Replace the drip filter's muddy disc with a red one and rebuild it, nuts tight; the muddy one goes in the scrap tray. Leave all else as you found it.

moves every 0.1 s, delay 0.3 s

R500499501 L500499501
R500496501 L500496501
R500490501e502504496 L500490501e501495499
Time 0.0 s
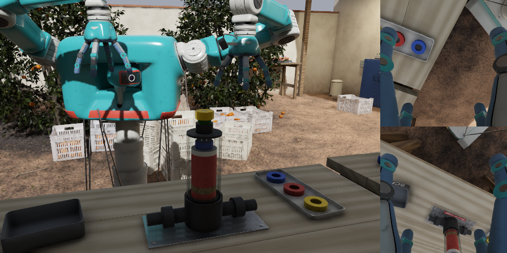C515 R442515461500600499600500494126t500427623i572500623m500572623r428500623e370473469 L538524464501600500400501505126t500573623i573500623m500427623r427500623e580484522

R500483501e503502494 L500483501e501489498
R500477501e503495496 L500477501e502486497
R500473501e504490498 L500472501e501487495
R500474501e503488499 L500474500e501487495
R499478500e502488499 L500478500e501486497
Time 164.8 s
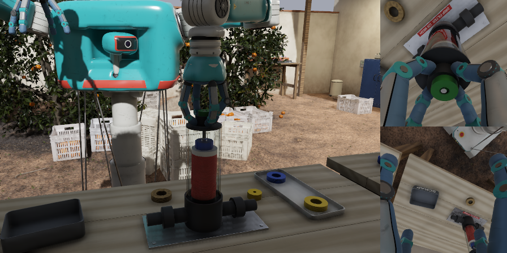C515 R404489456500600501600500494126t500427623i572500623m500572623r428500623e334452469 L508535400500600500593500536028t500521622i521500622m500479622r480500621e546477461

L500502501
L500500501500499500500
hold
hold
Lt500483491i474500486m500525486r524500487
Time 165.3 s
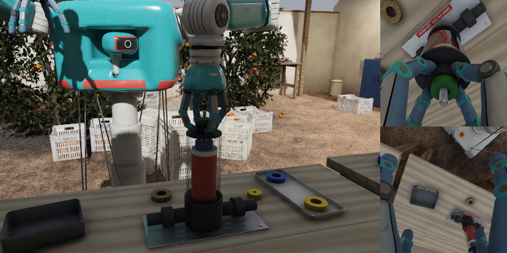C515 R404489456500600501600500494126t500427623i572500623m500572623r428500623e334452469 L508539400500600500593500536028t500521622i521500622m500479622r480500621e546478461

Lt500499500i499500500m500501500r501500500
L500499501t500501500i501500500m500499500r499500500
L501497501t500502500i502500500m500498500r498500500
L501490501500497500500t500503500i503500500m500497500r497500500
L500480501500491500500t500508500i508500500m500491500r491500500
L500470501500478500500t500518501i518500500m500481500r482500501
L504467502499467500500t500524501i524500500m500475500r475500501
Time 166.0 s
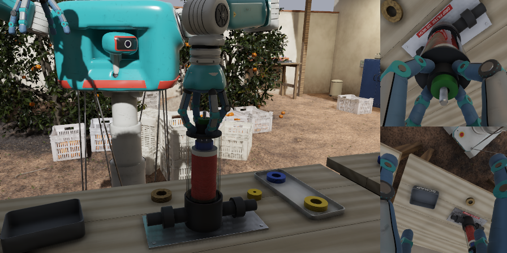C515 R404489456500600501600500494126t500427623i572500623m500572623r428500623e334452469 L508539400500600500593500537032t500523622i524500623m500477623r478500622e546478461

L522478507495469500500t500522500i522500500m500478500r477500500
L540495514492475500500t500514500r484500500
L545514520493481501500
L541528524495485501500m500497500
L533538526499489501500e526507528
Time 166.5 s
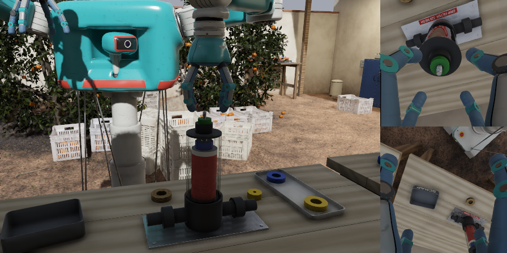C515 R404489456500600501600500494126t500427623i572500623m500572623r428500623e334452469 L510527400500600498573501568072t500543623i542500623m500458623r459500624e551472464

L527543527502493501500i501500500e519509522
L522545528504495501500e514512517
L519545529505497501500e510512513
L517547530505498500500e509515513
L515547528505499500500e507517511
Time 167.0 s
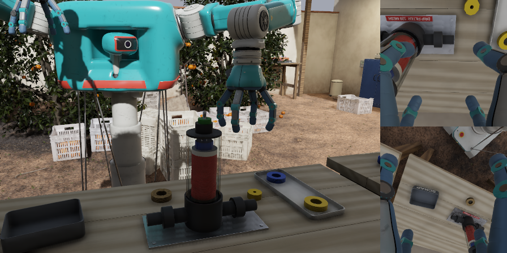C515 R404489456500600501600500494126t500427623i572500623m500572623r428500623e334452469 L532540412501599490550509586091t500553623i552500623m500448623r448500623e568475480

L513544523504499500500e503517506
L511540518
L506531511
L503521505
L501510502500499500500
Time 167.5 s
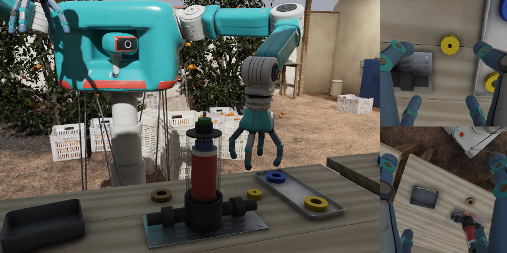C515 R404489456500600501600500494126t500427623i572500623m500572623r428500623e334452469 L542567427500600499545501589092t500553623i552500623m500448623r448500623e572484486

hold
L500498500500500500500
hold
hold
hold
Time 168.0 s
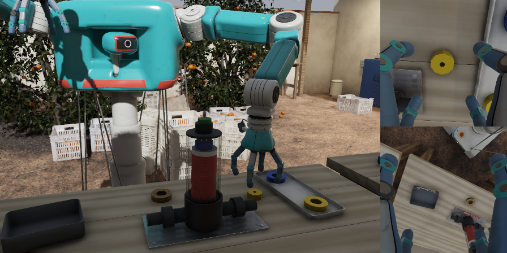C515 R404489456500600501600500494126t500427623i572500623m500572623r428500623e334452469 L544580431500600500544500590092t500553623i552500623m500448623r448500623e572489487

hold
hold
L500499501
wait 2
L500509500t500491500i491500500m500509500r508500500
L500519499t500488500i488500500m500512500r512500500
L500523499t500489500i488500500m500512500
L500522499t500493500i488500500m500512500r512500500
L499516499t500492500i488500500m500512500r512500500
L499509500t500489500i488500500m500512500r512500500
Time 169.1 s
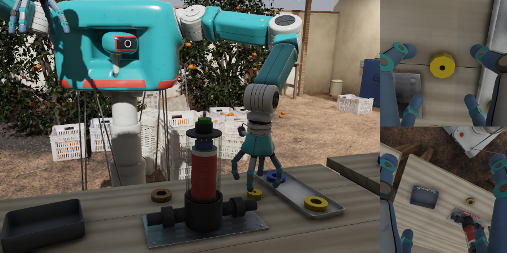C515 R404489456500600500600500494126t500427623i572500623m500572623r428500623e334452469 L544584431500600500545500590080t500546623i547500623m500453623r453500623e570492486

L500504501t500488500i488500500m500512500r512500500
Lt500487500i488500500m500512500r513500500
Lt500490500i492500500m500508500r509500500
Lt500490497i486500495m500514495r515500495
Lt500479489i470500483m500530483r530500483
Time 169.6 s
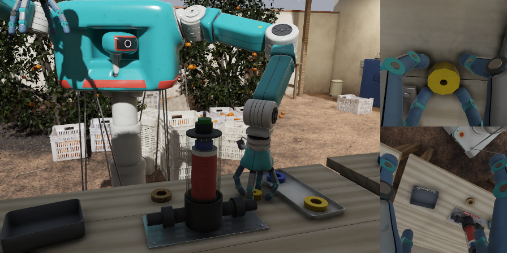C515 R404489456500600501600500494126t500427623i572500623m500572623r428500623e334452469 L544592430500600500545500589048t500532623i530500623m500470623r469500623e568497484

Lt500470480i459500468m500541468r541500468
Lt500470479i459500467m500541467r542500467
L500498500t500469478i458500465m500541465r542500465
L500497500
L500491500t500470479
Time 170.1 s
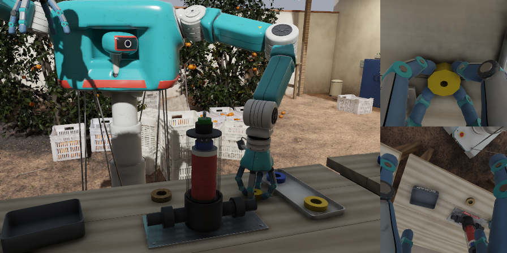C515 R404489456500600501600500494126t500427623i572500623m500572623r428500623e334452469 L544593430500600500545500589030t500522622i522500622m500479622r478500622e568497484

L500484500500498500500m500542465
L498474498500491500500
L494465496500484500500
L487455492500472500500
L481449489501462500500
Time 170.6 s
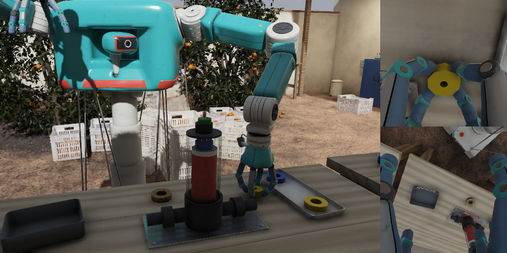C515 R404489456500600501600500494126t500427623i572500623m500572623r428500623e334452469 L544589430500600500543500590028t500521622i521500622m500479622r478500622e569495485

L479446488501455499500
L477447489500451499500e496479492
L478450490500450499500e494479490
L479452491501450500500
L479453490501449500500
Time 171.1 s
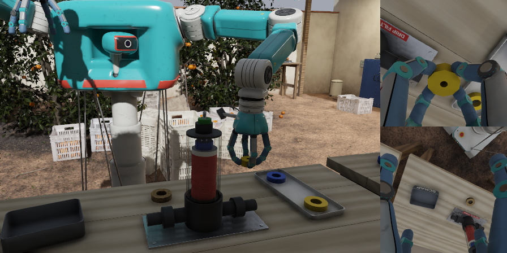C515 R404489456500600501600500494126t500427623i572500623m500572623r428500623e334452469 L536565425500600500486500599028t500521622i521500622m500479622r478500622e570485483

L479455488500449499500
L478459486500450499500
L477461482500449500500
L477467475500450500500
L476473470500451499500e471490475
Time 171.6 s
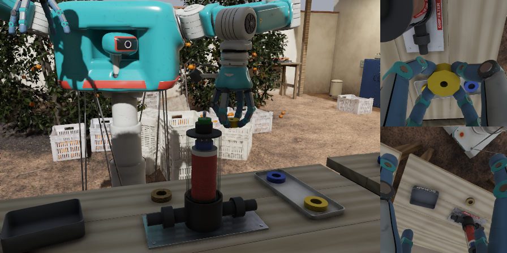C515 R404489456500600501600500494126t500427623i572500623m500572623r428500623e334452469 L525541419500600500416500554028t500521622i521500622m500479622r478500622e565476477

L478483470500457499500
L482493474500466499500
L490504484500479500500
L497509494500491500500
L500506500
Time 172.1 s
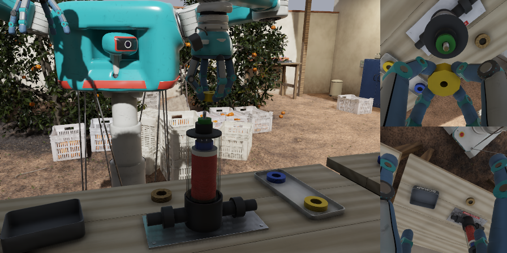C515 R404489456500600500600500494126t500427623i572500623m500572623r428500623e334452469 L512524406500600500407500464028t500521622i521500622m500479622r478500622e551471465

L500501501499500500500
L500499501
hold
L500499501
L500502501
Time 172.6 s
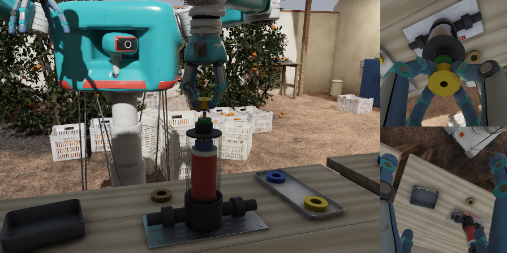C515 R404489456500600501600500494126t500427623i572500623m500572623r428500623e334452469 L508526400500600500420500440028t500521622i521500622m500479622r478500622e547473461

L500505500
L500505500
L500503501
L500502501
L500503501
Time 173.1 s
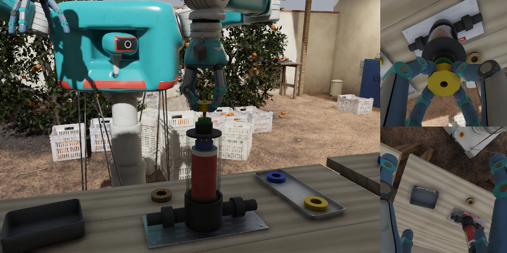C515 R404489456500600501600500494126t500427623i572500623m500572623r428500623e334453469 L508528400500600500420500440028t500521622i521500622m500479622r478500622e547473461

hold
L500499501
hold
hold
L500502501500511500500
L500505501500525501500
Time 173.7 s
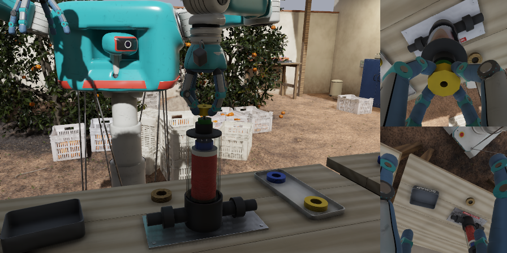C515 R404489456500600501600500494126t500427623i572500623m500572623r428500623e334453469 L508530400500600500420500440028t500521622i521500622m500479622r478500622e547474461

L500504501500539501500
L499502500500550501500e500499500
L499502500500556500500
L499502501500557500500
L499502501500557501500
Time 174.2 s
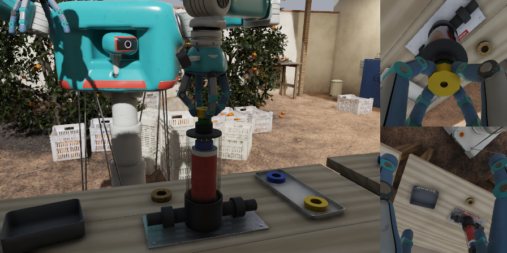C515 R404489457500600500600500494126t500427623i572500623m500572623r428500623e334452469 L508531400500600500402500481028t500521622i521500622m500479622r478500622e547476461

L499502501500557501500
L500501501500557501500
L500502501500557501500e500500499
L500502501500557500500
L500501501500557500500
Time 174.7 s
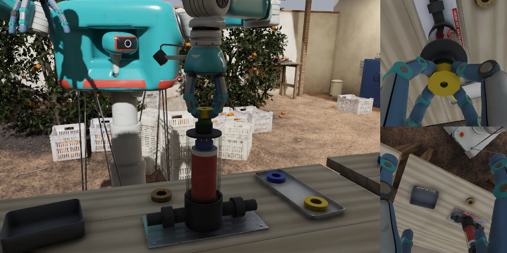C515 R404489456500600501600500494126t500427623i572500623m500572623r428500623e334452469 L508531400500600499437500577028t500521622i521500622m500479622r478500622e547476461

L500502501500557500500
L500502501500557501500
L500502501500557501500e500501500
L500502501500556500500
L500502501500557500500
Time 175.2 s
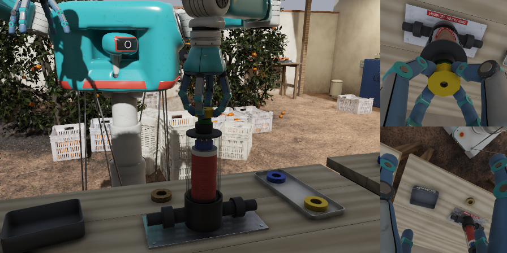C515 R404489456500600500600500494126t500427623i572500623m500572623r428500623e334453469 L508531400500600499528501596028t500521622i521500622m500479622r478500622e547476461

L501502501500557500500
L501502501500557500500e500501500
L501502500500557500500
L501502500500557501500
L500502500500557501500e500500500
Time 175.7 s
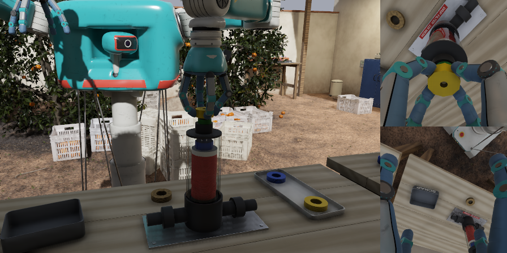C515 R404489456500600500600500494126t500427623i572500623m500572623r428500623e334452469 L508531400500600499598500521028t500521622i521500622m500479622r478500622e547477462

L500502500500557500500
L500501500500557500500
L500502500500557501500
L500502500500557501500
L500502500500556500500e500499501
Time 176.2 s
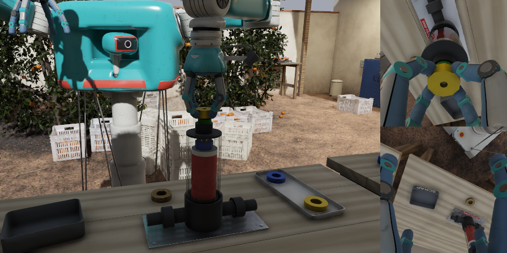C515 R404489457500600500600500494126t500427623i572500623m500572623r428500623e334453469 L508531400500600500556500417028t500521622i521500622m500479622r478500622e547477461

L500502500500553500500
L500502500500533501500
L500502500500512501500
hold
hold
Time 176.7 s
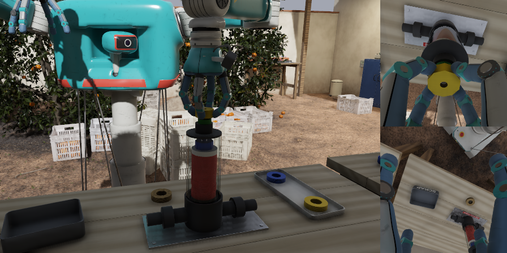C515 R404489456500600500600500494126t500427623i572500623m500572623r428500623e334452469 L509531400500600500466500406028t500521622i521500622m500479622r478500622e547477461

L500500501500498500500t500477486i466500476m500535475r535500476
L500499501500495500500t500491496i486500494m500514494r514500494
L499498501501491500500t500501500i500500501m500499500r499500500
L499497501500485500500t500502500i502500500m500498500r498500500
L499497501500468500500t500503500i502500500m500497500r497500500
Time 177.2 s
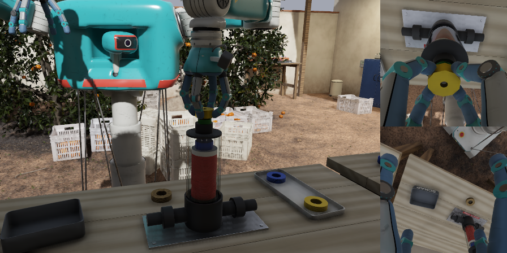C515 R404489456500600501600500494126t500427623i572500623m500572623r428500623e334452469 L509531400500600500458500409029t500521622i521500622m500479622r478500622e547477462

L500498501500451499500t500503500i503500500m500497500r497500500
L500498501501443499500i502500499e499497499
L500498501500442500500
L500498501500443500500t500501500i503500500m500498500r498500500
L501499501500442499500t500501500m500498500
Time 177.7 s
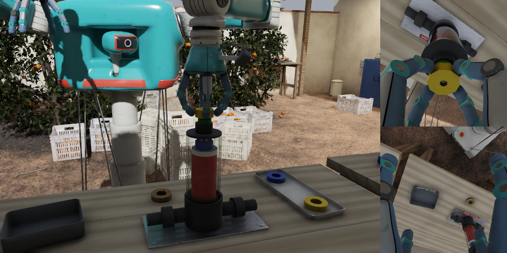C515 R404489456500600501600500494126t500427623i572500623m500572623r428500623e334452469 L508531400500600500505500400036t500525622i524500623m500475622r475500622e547477461

L501499501501442499500t500502501i503500501m500497500r498500500
L500499501501442500500t500503501e500496500
L499499501500442499500
L500498501500442499500r499500500
L500498501500442500500
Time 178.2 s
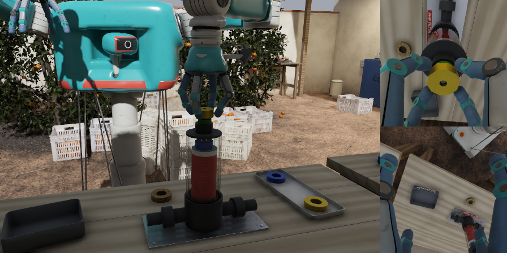C515 R404489456500600501600500494126t500427623i572500623m500572623r428500623e334452469 L508531400500600500595500470042t500527623i528500623m500472623r472500623e547477461

L501498501500442499500
L500499501501442499500
L499499501501443500500i501500500e500498500
L500499501500443500500
L501498501500443499500
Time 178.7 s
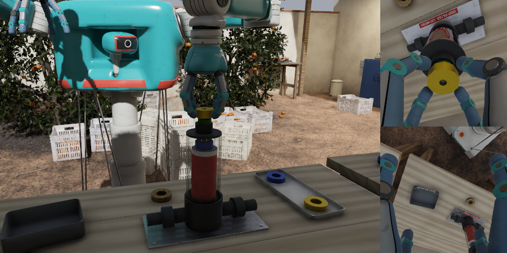C515 R404489456500600501600500494126t500427623i572500623m500572623r428500623e334452469 L509531400500600500570500571045t500529623i529500623m500471623r471500623e547476461

L500498501500442499500
L500498501500442499500
L500499501500442499500e501497500
L500499501500442500500
L500498501500442500500
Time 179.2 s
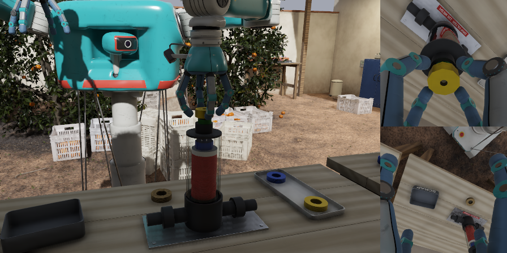C515 R404489456500600501600500494126t500427623i572500623m500572623r428500623e334452469 L508531400500600500469500595045t500529623i530500623m500471623r471500623e547476461

L500499501500442499500
L500498501500443499500e500498499
L500498501500443500500
L500498501500442500500
Re500501500 L500499501500445499500e499498500
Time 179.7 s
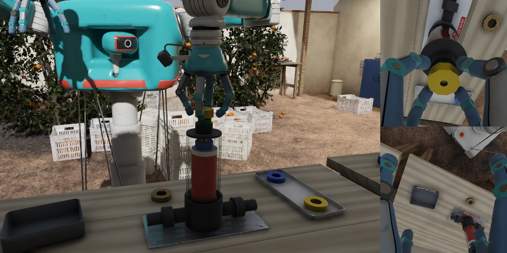C515 R404489456500600501600500494126t500427623i572500623m500572623r428500623e334452469 L508531400500600500401500515045t500529623i530500623m500471623r471500623e547475461

L500499501500467499500
L500498501500489500500
hold
hold
L500499501500500500500
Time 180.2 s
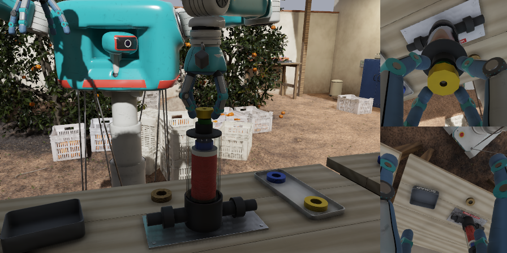C515 R404489456500600501600500494126t500427623i572500623m500572623r428500623e334452469 L508531400500600500423500437045t500529623i530500623m500471623r471500623e547474461

hold
L500499501500501500500t500495500i492500500m500507500r507500500
L500498502500503500500i490500500m500509500r509500500
L500498502500506500500t500495500i495500500m500506500r504500500
L500498501500509500500t500495500i495500500m500504500r504500500
L500498501500521500500t500495500i500500499m500499500r499500500
L500499501500540501500t500493497i488500495m500510496r511500496
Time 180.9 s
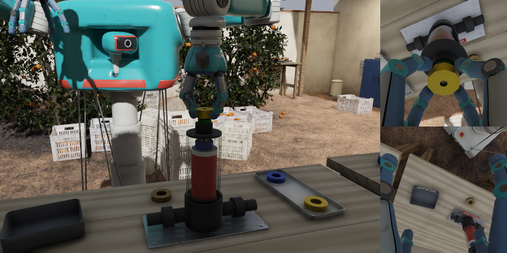C515 R404489456500600501600500494126t500427623i572500623m500572623r428500623e334452469 L508531400500600500422500438038t500526623i525500623m500475623r475500623e547474461

L500499501500554501500t500481489i470500483m500529483r529500484
Re501500500 L500498501499558501500t500471480i459500469m500541468r541500469e500499500
L500498501499558501500t500473482i461500472m500539471r538500472
L500497501499557501500t500478487i468500479m500533479r532500479
L500497501500557500500i467500479
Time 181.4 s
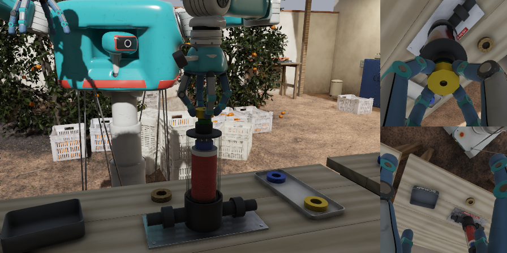C515 R404489456500600501600500494126t500427623i572500623m500572623r428500623e334452469 L508531400500600500400500490031t500522623i522500622m500478622r478500622e547475461

L500497501500559500500m500533478e500499500
L500497501500559501500
L500497501500558501500
L500497501499558501500
L500498501499558501500e501499500
